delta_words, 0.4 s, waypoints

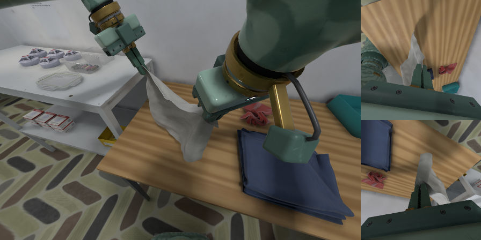R 73 177 180, -5 92 38, -94 9 -34, 3. L -117 167 372, 37 93 2, 64 -27 72, 2. Base. Head 0 47. Camera 1252, 0 73 68, 100 0 0

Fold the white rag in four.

R left 6 down 13 away 3 tipaway 2 ccw 6 tipright 5 open 3 L left 8 up 3 away 3 tipaway 2 cw 1 tipleft 3 open 3 B500500500
